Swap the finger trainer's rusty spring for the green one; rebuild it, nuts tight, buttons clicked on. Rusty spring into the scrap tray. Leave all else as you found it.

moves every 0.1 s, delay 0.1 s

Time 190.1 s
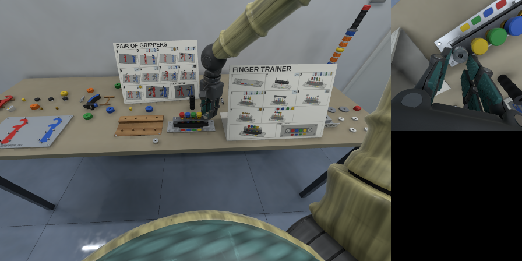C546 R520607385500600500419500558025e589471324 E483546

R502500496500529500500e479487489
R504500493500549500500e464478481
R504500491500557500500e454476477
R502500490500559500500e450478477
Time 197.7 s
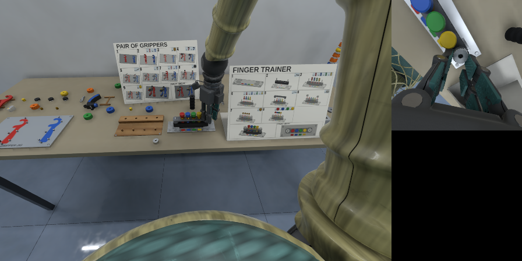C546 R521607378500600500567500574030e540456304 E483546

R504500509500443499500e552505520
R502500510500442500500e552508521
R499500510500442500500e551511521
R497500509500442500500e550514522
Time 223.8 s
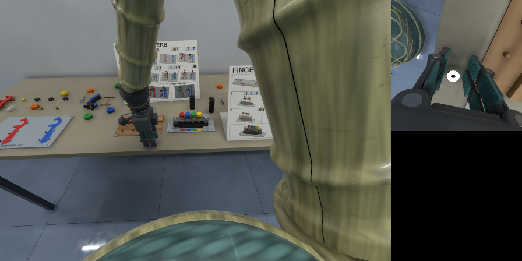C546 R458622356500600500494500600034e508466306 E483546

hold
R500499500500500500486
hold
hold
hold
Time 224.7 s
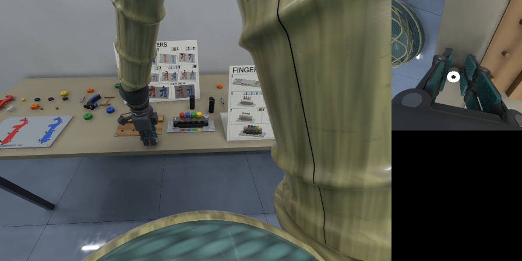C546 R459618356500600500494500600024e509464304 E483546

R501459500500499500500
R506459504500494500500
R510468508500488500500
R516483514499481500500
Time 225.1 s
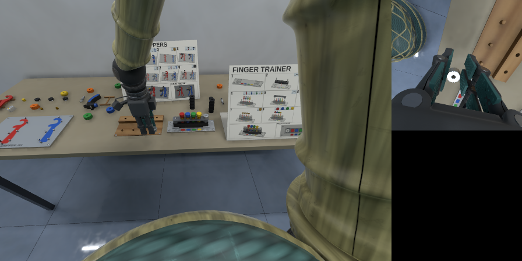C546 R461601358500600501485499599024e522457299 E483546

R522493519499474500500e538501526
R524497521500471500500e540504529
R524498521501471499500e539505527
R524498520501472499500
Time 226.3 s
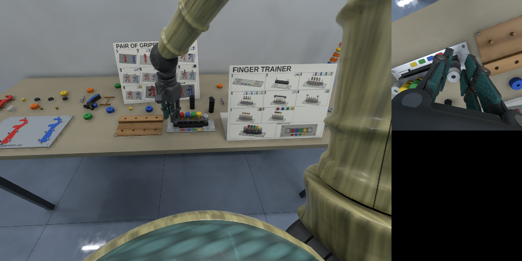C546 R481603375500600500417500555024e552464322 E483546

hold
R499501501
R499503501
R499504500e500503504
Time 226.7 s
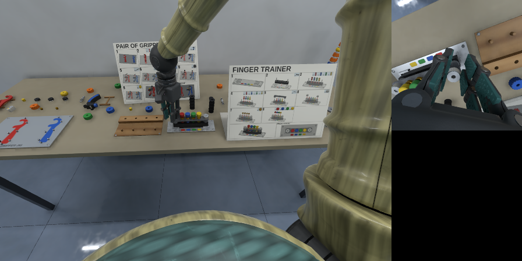C546 R481604375500600500417500556024e552464322 E483546

R500505500
R500506500
R500506500
R500504500
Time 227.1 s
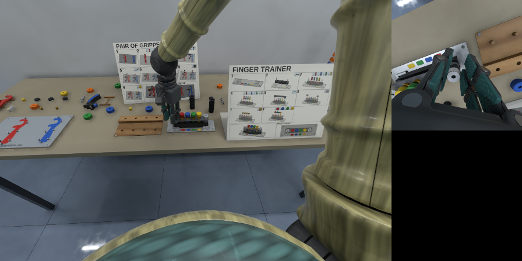C546 R481607375500600500417500556024e551465324 E483546

hold
R500500500
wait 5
R500500500500504500500
R499500500500512499500
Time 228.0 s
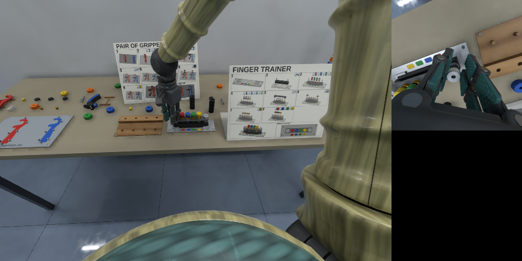C546 R480607375500600500417500556024e550465324 E483546

R496500503500530500500
R494500506500548500500e461492480
R495500508500557500500e456494478
R497500509500558500500e455496477
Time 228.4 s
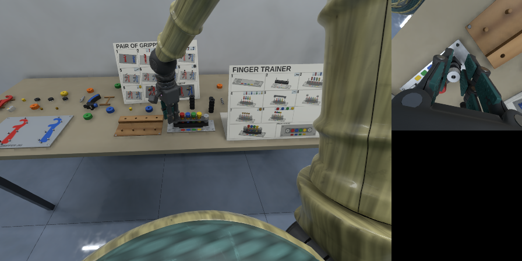C546 R479607378500600500470500595024e536462316 E483546

R499500510500557500500e455499478
R501500510500557500500e456501478
R504500509501558500500e457503478
R505500508501553500500
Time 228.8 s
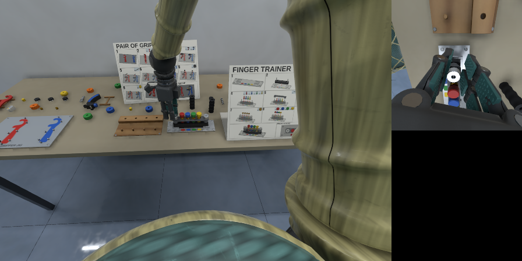C546 R479607382500600499545501589024e517462307 E483546

R503500505500529500500
R500500500500500500510
R497500496500471500507
R495500492501450499500e535496517
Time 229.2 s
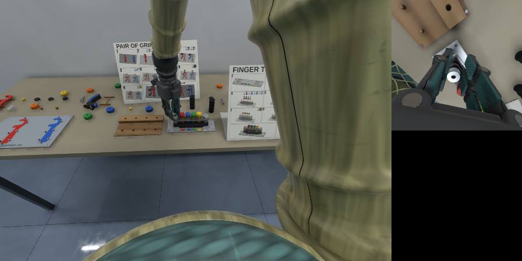C546 R480607383500600499568500574029e515463306 E483546

R497500491501443500500
R499500490500442500500
R500500490500442500500e544501523
R502500490500442500500e546504525
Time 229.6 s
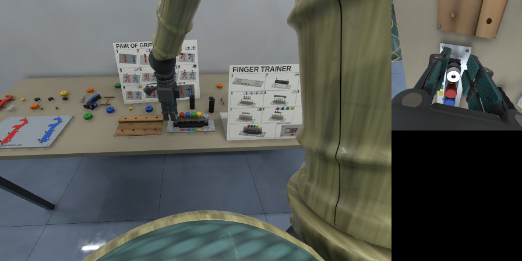C546 R479607379500600500487500599031e533462315 E483546

R505500491500442500500e547507525
R506500492500447499490e544510523
R503500496500471499500e524507513
R500500500500501500500
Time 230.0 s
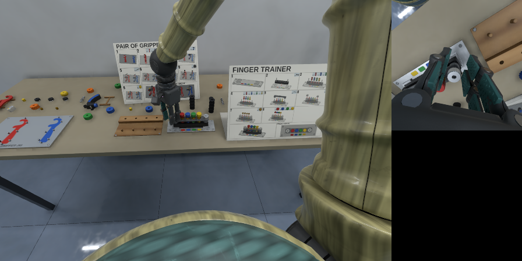C546 R480607375500600500420500559028e549465323 E483546

R496500503499529500500
R494500506499549500500
R494500509500557500496e455493477
R496500510501558500500e457496478
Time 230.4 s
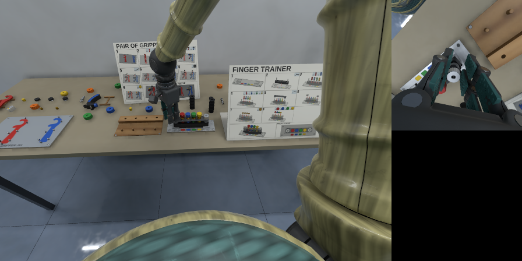C546 R479607377501600499459501591024e535462316 E483546

R499500511501558501500
R502500510500558501500
R504500509500557500500e457503479
R505500508500553499500e461504481
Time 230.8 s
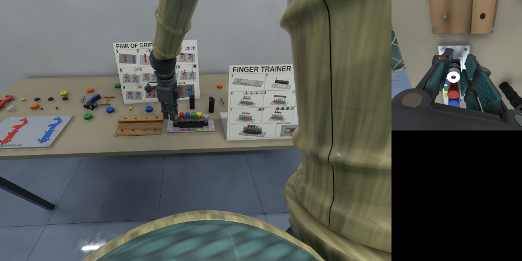C546 R479607382499600499546501589024e517463307 E483546

R503499504501529500500e478503489
R500499500501499500510e498500498
R497500496501471499507e519497508
R495500493501451499500
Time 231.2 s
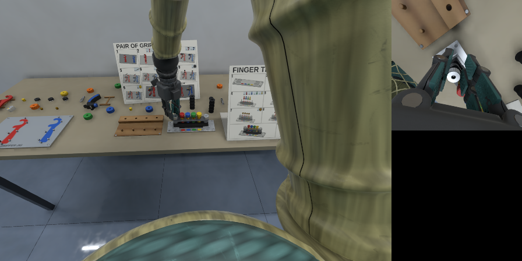C546 R480607383500600500567500574032e515463306 E483546

R497500491500443500500
R499499490500442500500e543499522
R501500489500442499500e545501523
R502501489500442499500e546504524
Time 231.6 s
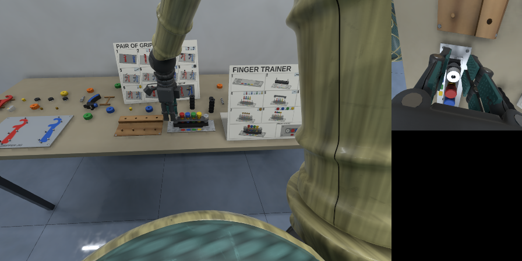C546 R479607379500600500487500599031e533462315 E483546

R504500491500442500500e547508524
R506499493500447500500e544509523
R505500496500468500500e527507515
R501500499500489500500
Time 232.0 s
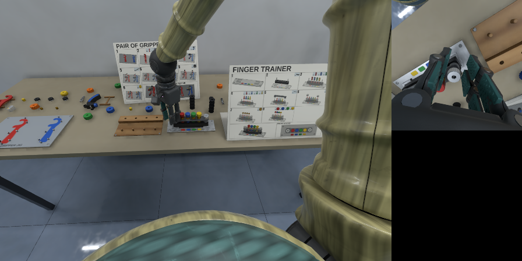C546 R481607375500600501418500557031e550465323 E483546

hold
hold
R500500500499505500490
R498500501499512500500
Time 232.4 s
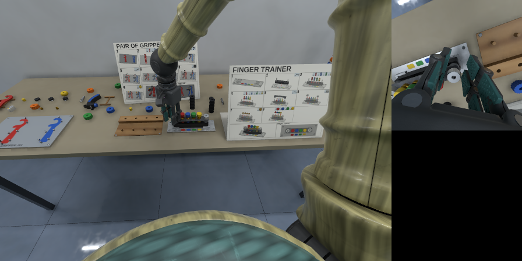C546 R481607375500600500418500557027e550465324 E483546

R496500504500530500500
R494500507500549500500e461492480
R495500508500557500500e456494478
R497500509500558500496e455496477
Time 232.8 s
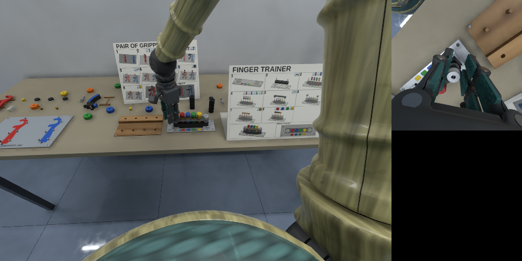C546 R479607377500600500459501591024e535462316 E483546

R499500510500558500500e456498477
R501500510500558500500e456501478
R504500509500557500500e457503478
R505500508501552500500e461504480
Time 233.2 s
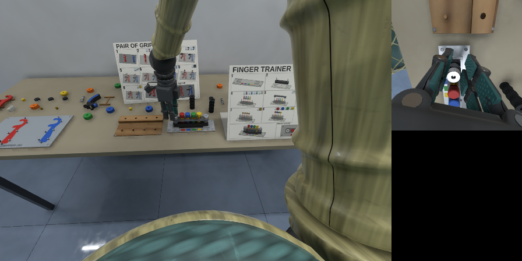C546 R479607382500600499555501583024e517463307 E483546

R503500505501529500500
R500500500501500500510
R497500496500471499506
R495500493500451499500e534496517
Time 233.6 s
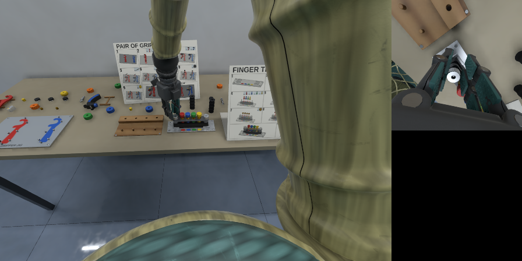C546 R480607383500600500567500574032e514463306 E483546

R496500491500443500500e543497521
R499500490500442500500e544498521
R501500489500442500500e545501522
R502500490500442500500e546504523
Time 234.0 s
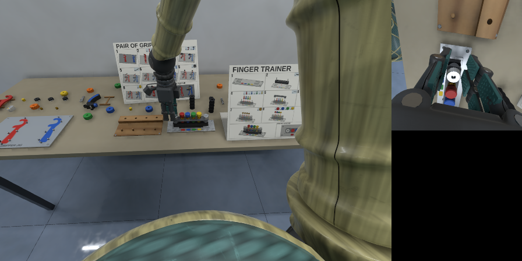C546 R479607378500600500476500597031e533462315 E483546

R505500491500443500500e547507524
R506500493500447500490e544509523
R504500496500471500500e524506513
R500500500500501500500
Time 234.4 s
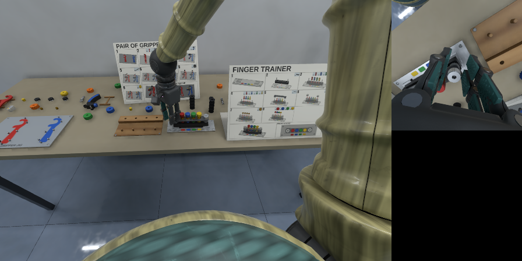C546 R480607375500600500420500559025e549465323 E483546

R495500503500529500500
R494500506499549500500e461493481
R495500509499557500500e457494480
R497500510500558500500e455496478
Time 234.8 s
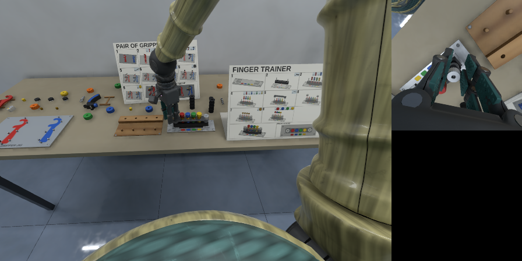C546 R479607377500600499459501591024e536462316 E483546

R499500510501558500500e455498477
R501500510501558500500e456501478
R504500509500557500500e457503478
R505500508500553500500e461505480
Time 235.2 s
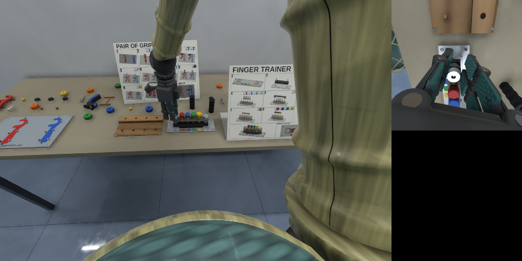C546 R479607382500600499546501589024e517463307 E483546

R502500505501529500500
R500500500501499500510
R497500496500471500506
R495500493500451499500e534496517
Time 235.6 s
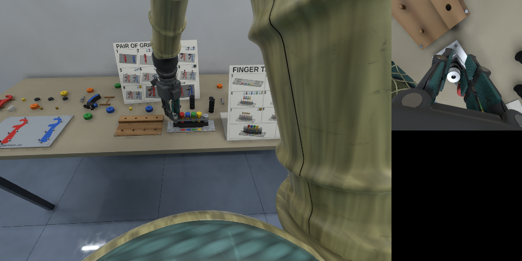C546 R480607382500600499560501580035e515463306 E483546

R496500491501443499500e541496520
R499500490500442500500
R501500489500442500500
R503500490500442500500e546504523
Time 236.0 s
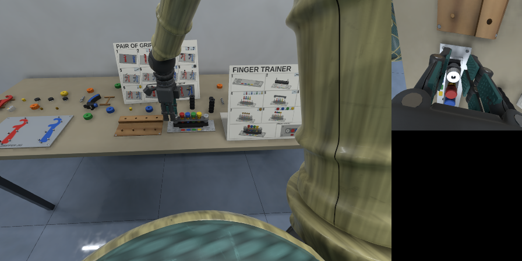C546 R479607379500600500487500599030e533462315 E483546

R504499491500442500500e549508526
R506500493500447500490e545510524
R504501496500471500500
R499500500499501500500
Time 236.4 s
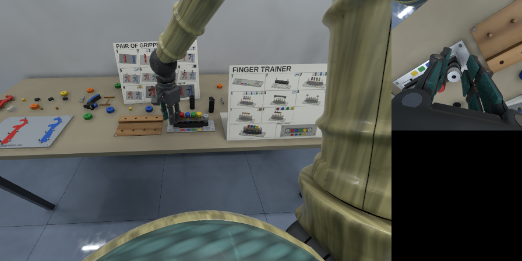C546 R480607375500600500420500559024e550465323 E483546

R495500503499529500500
R494500506500549500500e460492479
R495500508500557500500e455493477
R497500510500558500500e455496478
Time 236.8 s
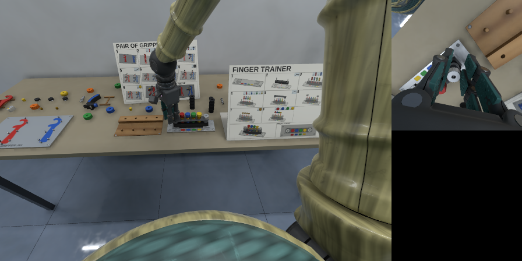C546 R479607377500600500459500591024e536462316 E483546

R499500511500558500500e455498478
R501500510500558500500e456501478
R503500509500558500500e457503478
R504500508500553500500e460504479
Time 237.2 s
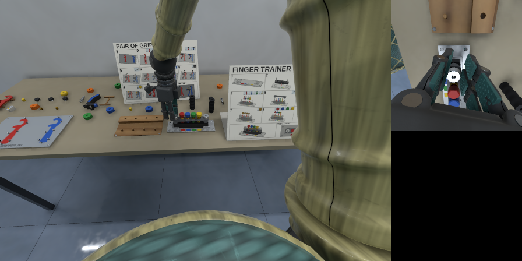C546 R479607382500600499555501583024e517463307 E483546

R503499504501528500500e477503488
R500500500501500499510e498499498
R497500496501471499507e519497509
R495500493501451500500e535496516
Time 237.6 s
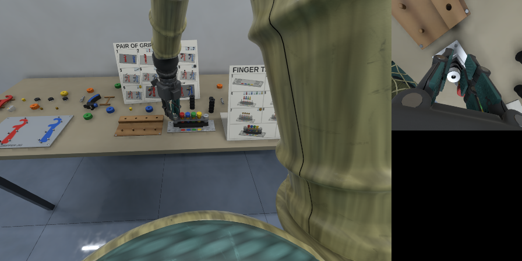C546 R480607383500600500568500574030e515463306 E483546

R497499491500443500500e541497520
R499499489500442500500e543499521
R500500489500442500500e544501522
R502501490500442499500e545505524
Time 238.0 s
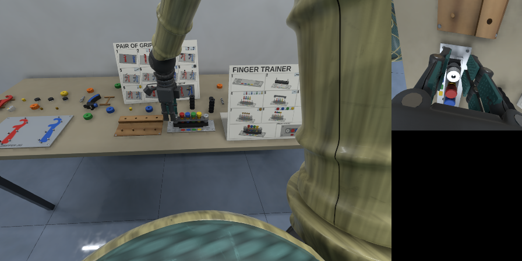C546 R479607379500600500487500599031e533462315 E483546

R505500492500442500500e547508525
R506500493500447500490e544509523
R504500495500472500500
R500500500500501500500
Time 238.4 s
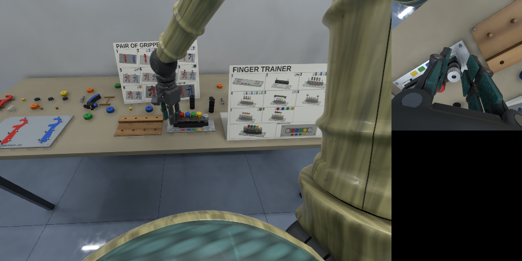C546 R480607375500600500419500559024e549465323 E483546

R495500504499529500500
R494500507499549500500e460493481
R495500509500557500496e455494478
R497500509500558500500e455496477
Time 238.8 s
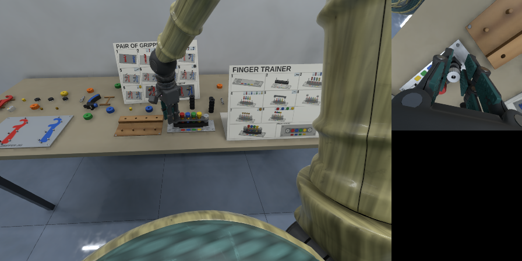C546 R479607378500600499469501595024e536463317 E483546

R499500510500558500500e456498477
R501500510501558500500e456500478
R503500509501558500500e457502478
R505500508500552500500
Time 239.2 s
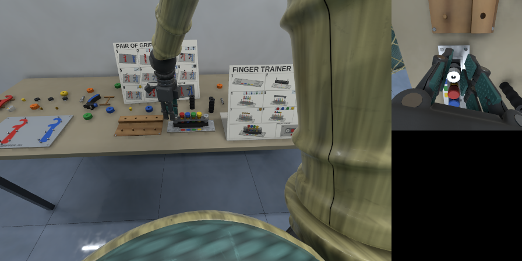C546 R479607382500600500555500583024e517463307 E483546

R503500504500528500500
R500500500501500500510
R497500496501471500507
R495500493500451499500e534496517
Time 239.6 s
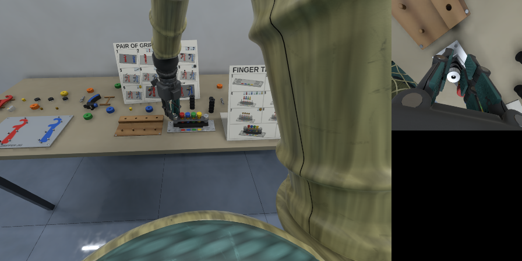C546 R480607382500600500560500580031e515463306 E483546

R497500491500443499500e541497520
R499500490500442500500e543499521
R500500489500442500500e545501522
R502500490500442500500e546504523
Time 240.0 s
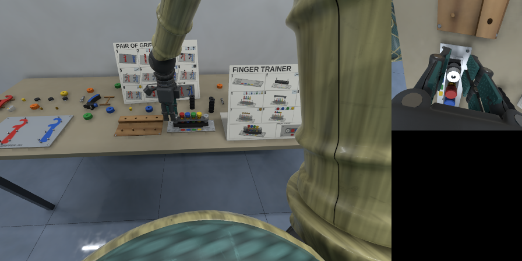C546 R479607378500600500476500597031e533462315 E483546

R505500491500442500500e547507524
R506500493500447500500e544509523
R504500495500468500500e527507515
R501500499500489500500
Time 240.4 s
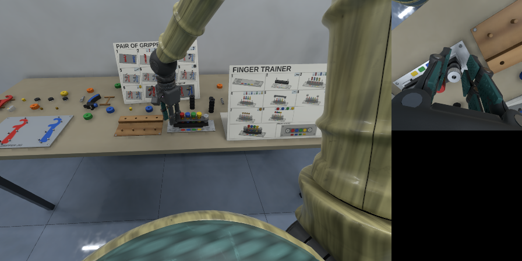C546 R480607375500600500418500557031e550465324 E483546

hold
hold
R500500500500505500490
R499500501500512500500
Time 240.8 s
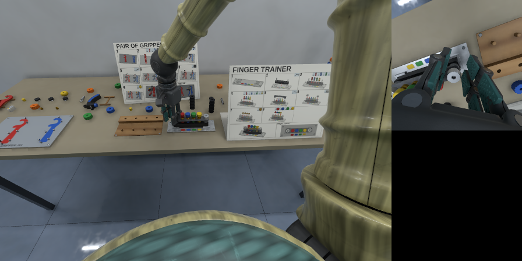C546 R481607375500600500418500558028e550465324 E483546

R496499503500530500500
R494500507499549500500e461493480
R494500509500557500500e457494479
R497499509500558500496
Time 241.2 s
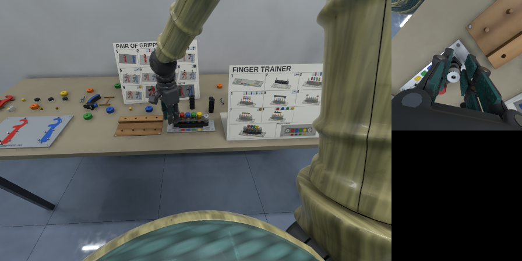C546 R479607378500600500469500595024e536463317 E483546

R499499510500558500500
R501500510500558500500e457501478
R504500509500557500500e460503480
R505499508500553500500e462504480
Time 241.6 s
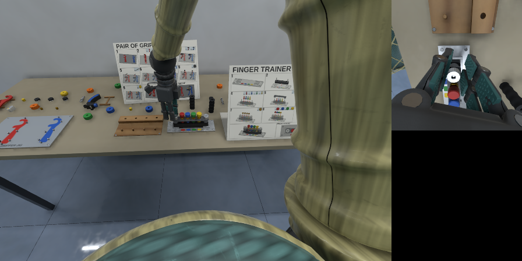C546 R479607382500600499546501589024e517463307 E483546

R502499504501529500500
R500500500501499499510
R497500496500471500506
R496500492500451500500e536495518
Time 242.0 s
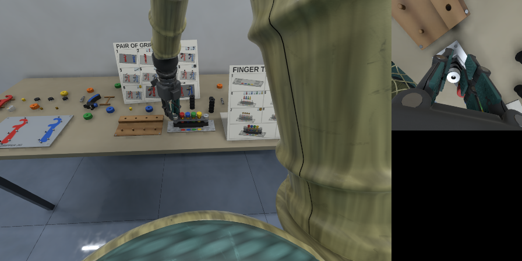C546 R480607383500600500567500574029e515463306 E483546

R497500490500443499500e542496521
R498499490500441499500e543499522
R500500490500442500500e545502522
R503500490500443500500e546504523
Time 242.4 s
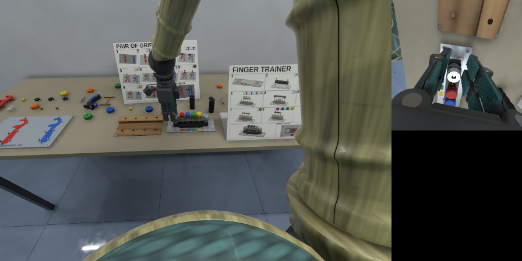C546 R479607379501600500487500599030e534462315 E483546

R506500491500442500500e547507524
R506500493500447500490e543509523
R503500496500471500500
R499500500500501500500
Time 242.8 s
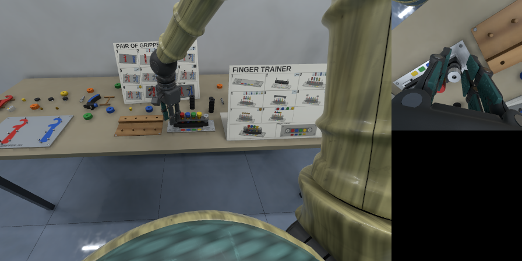C546 R480607375500600500420500560025e550465323 E483546

R495500503499529500500
R494500506499549500500e462493481
R495500509500557500500e457494477
R497500510500558500500e455496477
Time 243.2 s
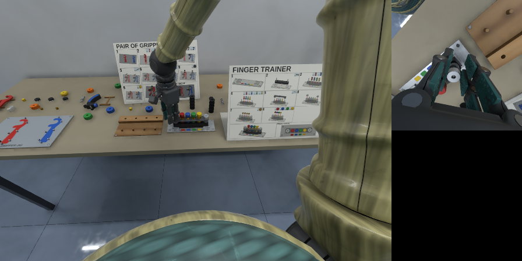C546 R479607378500600499469501595024e536463317 E483546

R499500510500558500500e455497477
R501500510501558500500e456500478
R504500509501557500500
R505500508500553500500
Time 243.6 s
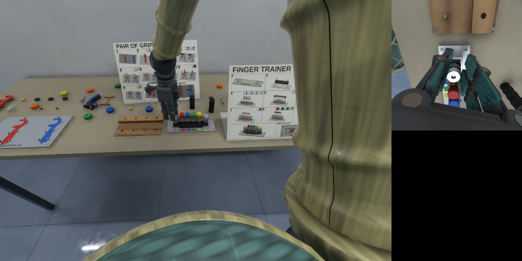C546 R479607382500600499546501589024e517463307 E483546

R502500505500529500500
R499500500501499499510
R497500496501471500506e521496509
R496500492501451500500e538495518
